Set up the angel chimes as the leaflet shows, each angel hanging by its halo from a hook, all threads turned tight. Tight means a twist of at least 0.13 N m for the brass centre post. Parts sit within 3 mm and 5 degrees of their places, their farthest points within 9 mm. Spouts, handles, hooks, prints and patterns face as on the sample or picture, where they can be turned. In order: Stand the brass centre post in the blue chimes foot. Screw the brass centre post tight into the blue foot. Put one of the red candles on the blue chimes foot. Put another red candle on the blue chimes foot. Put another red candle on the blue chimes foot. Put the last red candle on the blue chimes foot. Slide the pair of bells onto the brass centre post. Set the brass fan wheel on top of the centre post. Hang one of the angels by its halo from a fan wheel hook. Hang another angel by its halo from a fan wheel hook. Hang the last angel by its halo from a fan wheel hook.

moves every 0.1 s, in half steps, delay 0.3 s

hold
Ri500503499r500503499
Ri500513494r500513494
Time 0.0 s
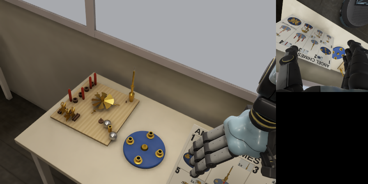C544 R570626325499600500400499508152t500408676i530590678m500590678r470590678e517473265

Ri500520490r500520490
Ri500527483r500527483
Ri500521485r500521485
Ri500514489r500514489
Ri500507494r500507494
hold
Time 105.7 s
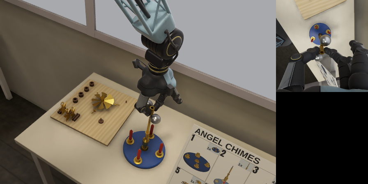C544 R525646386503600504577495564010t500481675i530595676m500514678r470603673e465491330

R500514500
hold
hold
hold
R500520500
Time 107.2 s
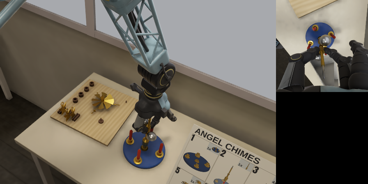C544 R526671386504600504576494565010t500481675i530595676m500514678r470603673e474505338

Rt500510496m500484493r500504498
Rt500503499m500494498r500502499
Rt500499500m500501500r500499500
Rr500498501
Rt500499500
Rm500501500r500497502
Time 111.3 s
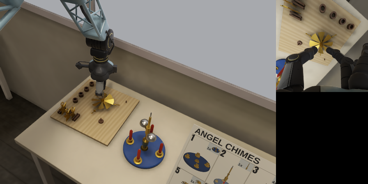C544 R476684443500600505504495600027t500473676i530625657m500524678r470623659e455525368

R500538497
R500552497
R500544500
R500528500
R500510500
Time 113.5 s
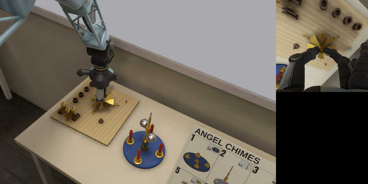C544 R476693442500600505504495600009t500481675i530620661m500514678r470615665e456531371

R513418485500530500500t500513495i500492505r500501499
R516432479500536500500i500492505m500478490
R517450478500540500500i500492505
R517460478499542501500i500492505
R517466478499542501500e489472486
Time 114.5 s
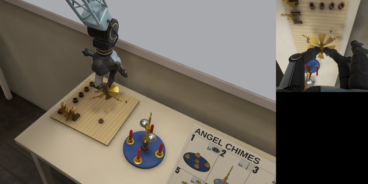C544 R482668435503600505553494585009t500482675i530599675m500514678r470603673e449511362

R517472478500540500500
R517474478500542500500
R519472476499542499500
R519474476499540499500
R517474478500540500500
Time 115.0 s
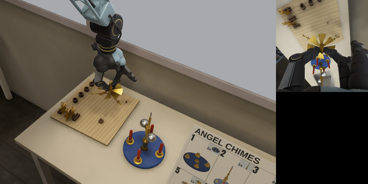C544 R486661429504600504579494561009t500482675i530599675m500514678r470603673e445505360

R519474476499542501500
R519476476499542501500
R517476478500540500500
R517476475500540500500
R519474473500542500500
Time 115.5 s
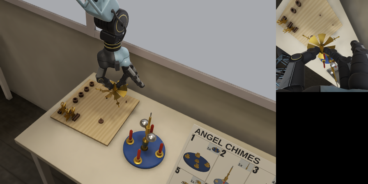C544 R491654423505600502596495528009t500482675i530599675m500514678r470603673e440500358

R519474476500542500500
R520476478500542500500
R520476475500542500500
R520476475500540500500
R520474475499540499500
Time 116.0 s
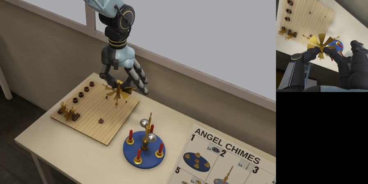C544 R496648417505600500600495493009t500482675i530599675m500514678r470603673e437497357

R517476475497540500500
R517478475499542501500
R520478475500542500500
R522476474500542500500
R519476473500540500500
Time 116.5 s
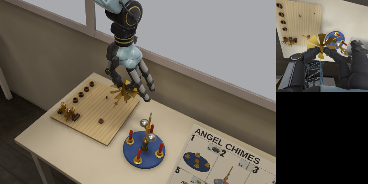C544 R501642411505600498591495458009t500482675i530599675m500514678r470603673e434494355

R519478473500540500500
R522478474500542500500
R520478475500542500500
R520480475500542500500
R519482473499540499500
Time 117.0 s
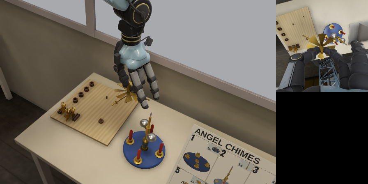C544 R506637404503600497570495429009t500482675i530599675m500514678r470603673e432493354

R519484473499540499500
R515488478500530500500
R510494487500516500500
R503498497
hold
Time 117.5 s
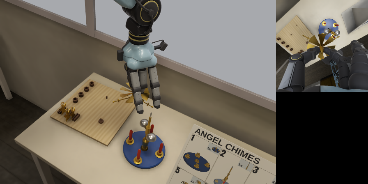C544 R510632398503600495540495409009t500482675i530599675m500514678r470603673e430492354

hold
R519500485499500501500
R539500471
R555502459
R556502457497498500500
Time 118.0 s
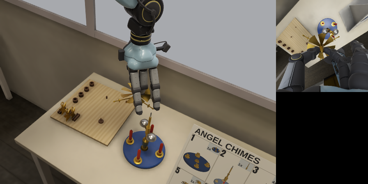C544 R511632397502600495537495407009t500482675i530599675m500514678r470603673e430492354

R549508461e540508492
R539514471e534510495
R523518483
R509518492
R499516501
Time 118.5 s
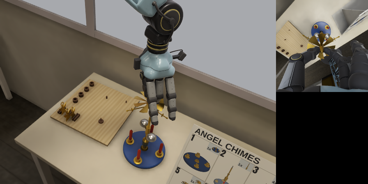C544 R524633388502600493537493407009t500482675i530599675m500514678r470603673e438493352

R500514500
R500508500
R500504500
hold
hold
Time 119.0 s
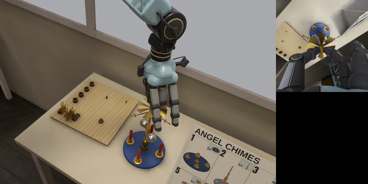C544 R526638386502600493537493407009t500482675i530599675m500514678r470603673e441496353

R500508500
R500516500
R500520500
R500520500
R499520499
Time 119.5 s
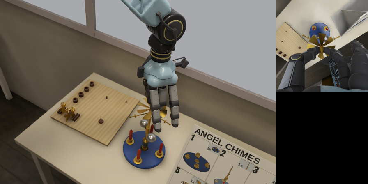C544 R526639386502600493537493407009t500482675i530599675m500514678r470603673e442496353

R497520500
R500512500
hold
hold
hold
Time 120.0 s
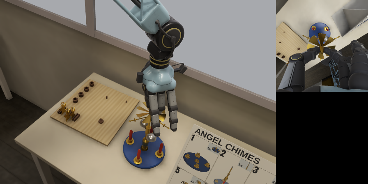C544 R526644386502600493537493407009t500482675i530599675m500514678r470603673e443499355

Rt500507498m500489496r500503499
Rt500501500m500499500r500501500
Rt500499500m500501500
Rr500499501
Rt500499500
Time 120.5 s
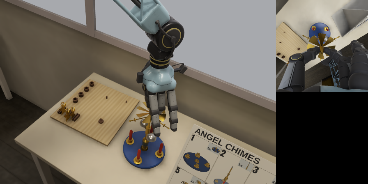C544 R526644386502600494537493407010t500482675i530599675m500515678r470604673e444499355

Rt500498500i500502499m500501500r500501499
Rt500494500i500505497m500505500r500504497
Rt500492500i500514491m500507499r500513491
Rt500492500i500518488r500514490
Rt500494500i500515490m500502500r500513490
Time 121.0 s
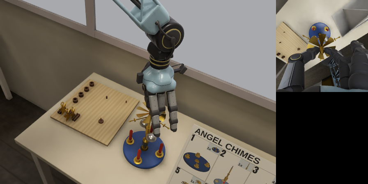C544 R526644386502600494537493407014t500480675i530600675m500517678r470603673e444499355

R499490501t500495501i500512491r500510492
R499472501i500507494r500507494
R494454503500502500500t500500501i500505496r500505496
R483442505501506501500t500504500
R471450511500508503500t500505500
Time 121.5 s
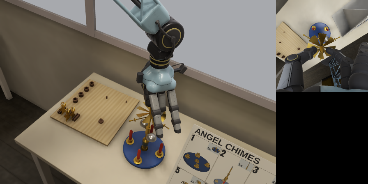C544 R526643386502600493537493407028t500471676i530621660m500523678r470621660e443499355

R466468513499508504500
R470488512
hold
R496498501
R500498500500502500500
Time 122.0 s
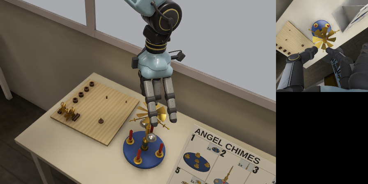C544 R520632388500600493533494406024t500475676i530624657m500522678r470625657e437493352

hold
hold
Rm500501500
Rt500490503m500510503
Rt500468507m500532506
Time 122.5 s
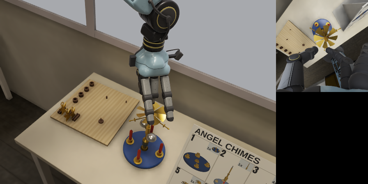C544 R519632389500600493532494405024t500475676i530624657m500522678r470625657e436493352

Rt500447504m500553503
Rt500443497m500555497
Rm500538494
hold
Rt500490496
hold
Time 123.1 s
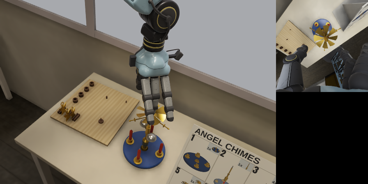C544 R519632389499600493532494405119t500430682i530624657m500572683r470625657e436493352

R497502500t500499499m500499500
R480510505500504503500t500504499m500495499
R457522510501510504500t500507499m500492499
R430534520500518506500t500509499m500490499
R410544525500522508500t500510500m500490500
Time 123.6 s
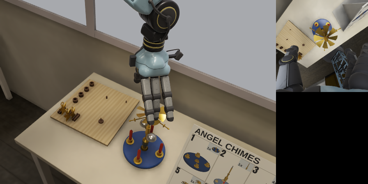C544 R519632389499600493532494405152t500409676i530624657m500590679r470625657e436493352

R402554531501524510500t500509500m500490500
R402560533501524510500t500508500m500490500
R405564533501524510500t500506500m500489500
R406566538501522510500t500506500m500489500
R409570538503522509500t500507500m500489500
